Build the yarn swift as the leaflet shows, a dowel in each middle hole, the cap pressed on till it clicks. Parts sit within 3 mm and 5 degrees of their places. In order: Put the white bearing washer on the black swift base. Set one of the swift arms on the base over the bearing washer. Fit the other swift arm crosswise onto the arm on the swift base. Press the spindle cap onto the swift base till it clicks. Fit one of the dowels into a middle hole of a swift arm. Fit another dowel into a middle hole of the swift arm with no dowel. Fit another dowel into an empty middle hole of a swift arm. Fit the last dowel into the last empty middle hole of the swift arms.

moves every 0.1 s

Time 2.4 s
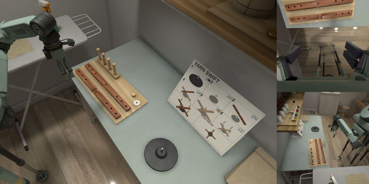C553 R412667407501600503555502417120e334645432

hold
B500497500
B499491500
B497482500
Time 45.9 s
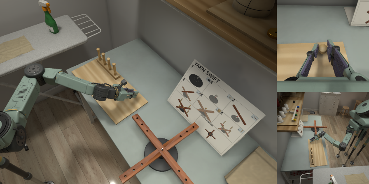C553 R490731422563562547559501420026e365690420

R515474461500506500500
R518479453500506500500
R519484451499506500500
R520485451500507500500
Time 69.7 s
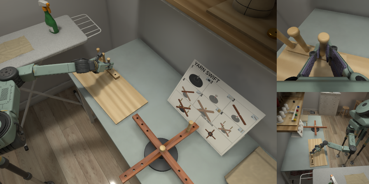C553 R452728476548559565580500440015e334691414

hold
R500485500
R501471498
R508466485500502501500
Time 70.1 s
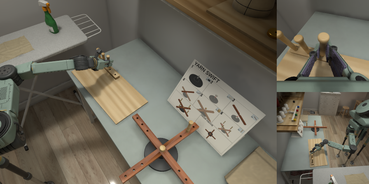C553 R451722476548559565580500440015e334688414

R517471469500503500500
R524481459500504500500e513487504
R527488453500504500500e517489505
R526492453500504500500e519492505
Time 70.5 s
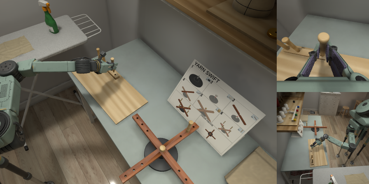C553 R462713457552559562577500436015e339682416

R527493451500505500500e520495505
R527493453500505500500e523494505
R527494452499504500500e527492505
R527495452499504500500e528493505
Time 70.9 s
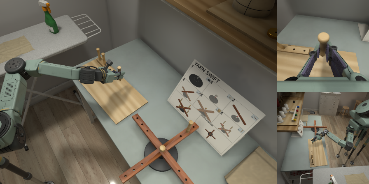C553 R473710436556559558572500431015e349679418

R527495451500505500500e531495504
R527495452500505499500e534494502
R527495452499504499500
R527496452499504500500
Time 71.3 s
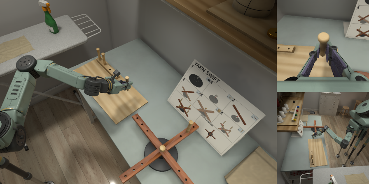C553 R485708416560559554568499426015e363677419

R527496451500505500500
R527496451500505500500
R527496452500505500500
R527496452500504500500e544492490
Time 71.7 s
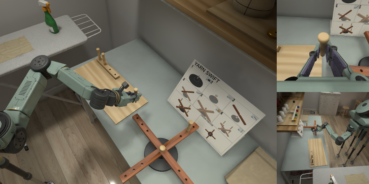C553 R497706395564559550562499422015e382675417

R526497452500504499500e544493487
R526497452500505500500e543495485
R527496451499505500500e543494482
R527496451499505500500e543495479
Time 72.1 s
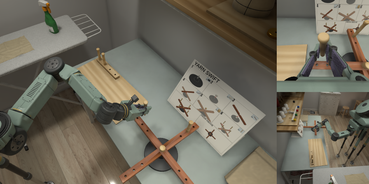C553 R508704374567559546557499418015e401671411

R526497452500505499500
R526497452500505499500
R526497452500504500500
R527497451500504500500
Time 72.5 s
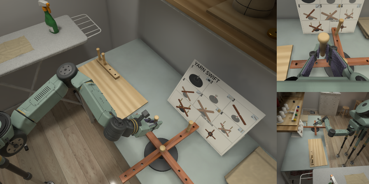C553 R519703353569559542552499415015e419670400

R527497451500505499500
R526497451499505499500
R526498451499505499500
R526499452500505500500
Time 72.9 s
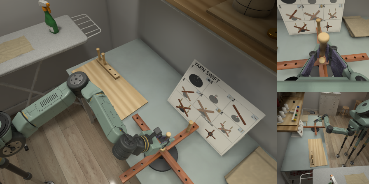C553 R531702332572559536546498411015e433670386

R527499451500505500500
R527499451500505499500
R526500452500505499500
R526502453500505499500
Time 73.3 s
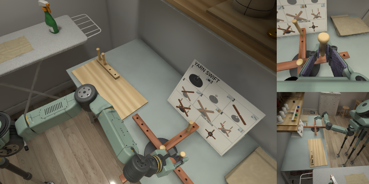C553 R542702311574559532540498408015e445671369

R525504455499505499500
R517511468
R510518482500502500500
R505520495
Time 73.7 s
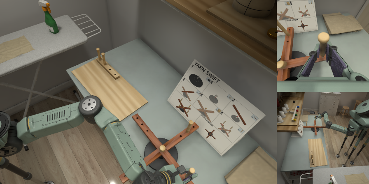C553 R549707300576559529537498407015e450674356

R501517498
R500510500
hold
hold
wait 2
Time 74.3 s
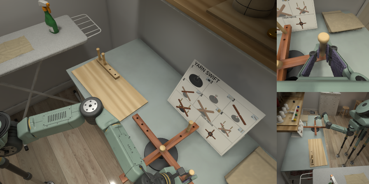C553 R549711299576559528536498407015e451677356

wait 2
R501502501
R503504502
R502505502
R501504500500501500500
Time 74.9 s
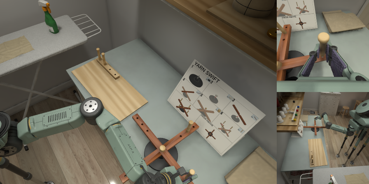C553 R550713300576559528537498407015e451677356

R500504500500506500500
R500505500499511500500
R500504500499513500500
R500504500500511500500
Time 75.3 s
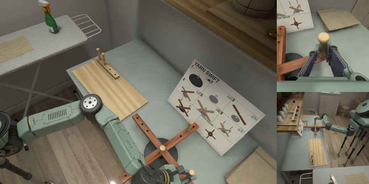C553 R550714300579559518524497403015e449679362

R500503500500507500500
R500501500
hold
hold
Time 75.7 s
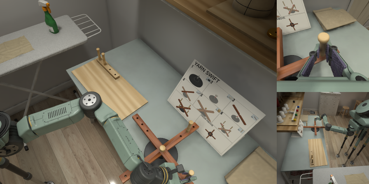C553 R550715300580559513518497402015e448679365

hold
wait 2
R500503500500508500500e495498511
R500506500500515500500
R500508501500519500500
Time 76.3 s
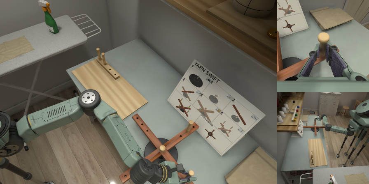C553 R550716300581559505508498400015e446679369

R500508500500519500500
R500505500500519500500
R500504500500519500500
R501503500500519500500
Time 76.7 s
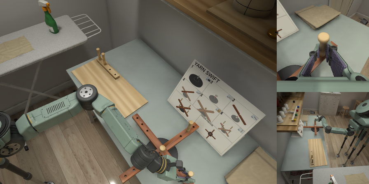C553 R550719299579559482480498402015e441682377

R501501500500519500500
R500499501499518500500
R500498500500516500500
R500499500500510500500
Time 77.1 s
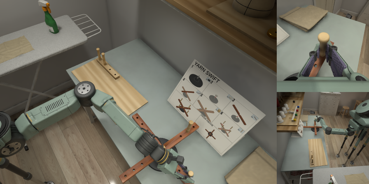C553 R550719300572559462455497411015e438682382

hold
hold
hold
R500500500501500500521
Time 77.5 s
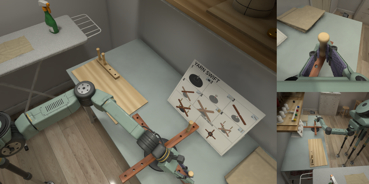C553 R550719299570559460452497412015e438682382

hold
R500500501500500500500
hold
hold
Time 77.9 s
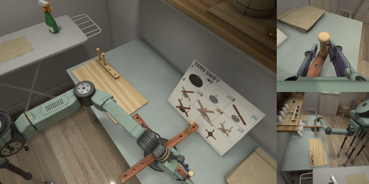C553 R550719300570559460452498412037e438682382

hold
hold
hold
R490491506
R478482513500499500504e484485519
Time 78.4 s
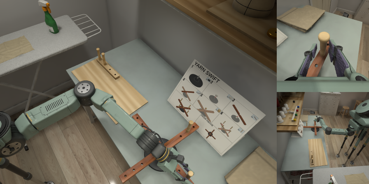C553 R549718300570559460452498412036e437681384

R469477523500498500500e476482527
R466479530500496500500e470482530
R467486538500492501500e466487531
R468492544500489501500
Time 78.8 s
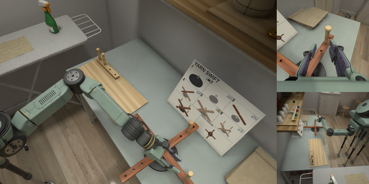C553 R535709313573559465458498409040e424674396

R470495547500488501500
R470496548500488501500
R470498548501488501500
R470499548501487501500e460493521
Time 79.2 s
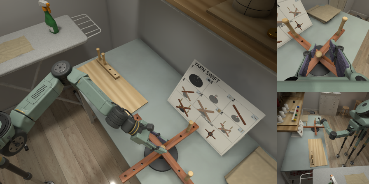C553 R522707333578559479475498403040e408673408

R470499549500487501500
R470499548500487501500
R469500549500487501500
R469501549500487501500e456499513
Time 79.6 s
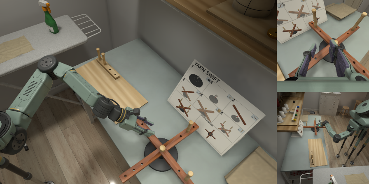C553 R509707353580560494494498400040e390672415

R469501549500487501500e456497510
R470501548501488501500e456498508
R470501548501488501500e458500505
R469501549500487501500e457500503
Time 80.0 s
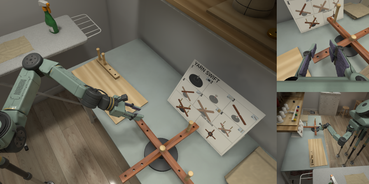C553 R496707374579560508512498401040e371672418

R469501548500487501500e459501501
R470501547500487501500e461500499
R470501548500487500500e460500497
R469501548500487501500
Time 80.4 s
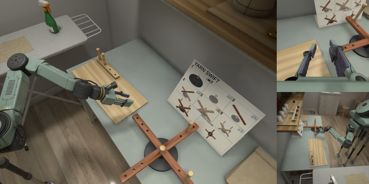C553 R482707395576561523530498405040e353672418

R469501548501487501500
R470501547501488501500
R470502547500488501500e469501492
R470502547500487500500e471499491
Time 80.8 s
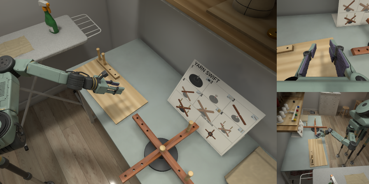C553 R469708415570561536547499412040e339673415

R469502548500487500500
R469502547500487501500
R469502548500487501500
R469503548500487501500
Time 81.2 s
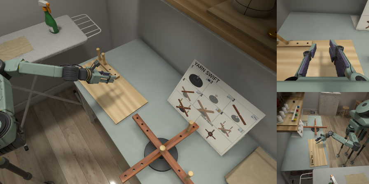C553 R456709436561562549563499422040e328674411

R469503547500488501500e484500492
R469504547501488501500e487500493
R468505548501487500500e489503494
R470507547500487500500e492504496
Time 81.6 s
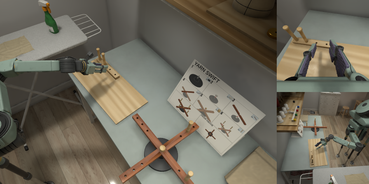C553 R444710453552562558574500433040e321675408

R475509545500489501500e497505499
R482512542500491501500e502506502
R493515535500494500500
R502515526500496500500
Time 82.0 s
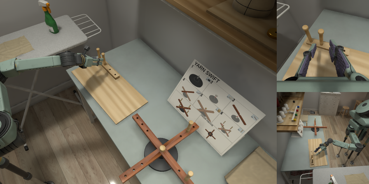C553 R434716474542563565584500446040e321678408

R505510513
hold
hold
hold
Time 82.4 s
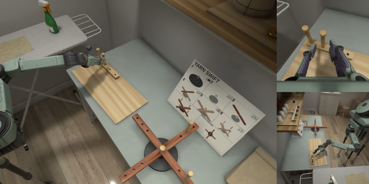C553 R435718477541563566585500447040e324680410

R504507507
R509513513
R512518517
R512517518501501499500
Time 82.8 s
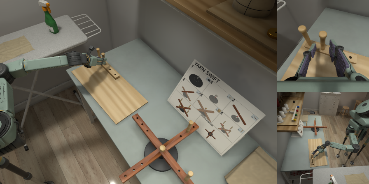C553 R438723482541563566585500447040e328683412

R511515516
R508512512
R505507507
hold
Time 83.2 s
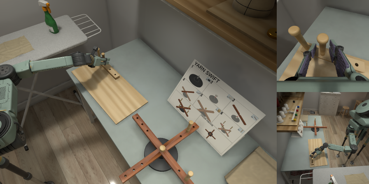C553 R442728487542562566585500447040e332687414

hold
R500500499500500500460
hold
hold
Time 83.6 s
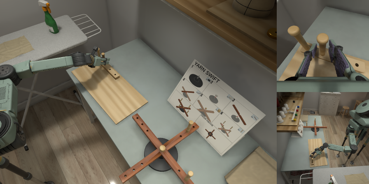C553 R442728487542562566585500447034e332687414

hold
hold
hold
hold
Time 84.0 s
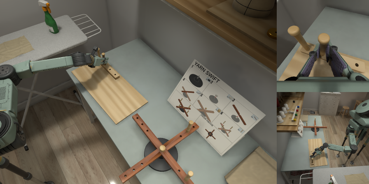C553 R442728487542562566585500447016e332687414

hold
hold
hold
hold
hold
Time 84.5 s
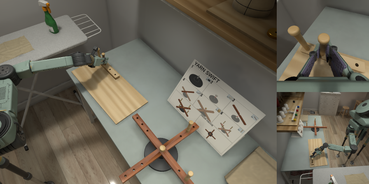C553 R442728487542562566585500447015e332687414

R500485500
R502470497e499479499
R508464484500504500500
R516470469500509500500
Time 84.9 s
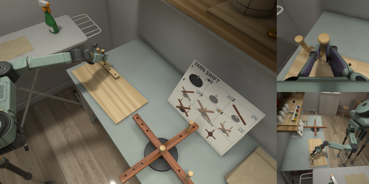C553 R443718484544562565583500445015e332680413

R521478459500512500500
R524485453500514500500
R526489450499515500500e500492499
R526492450499515500500e503492500
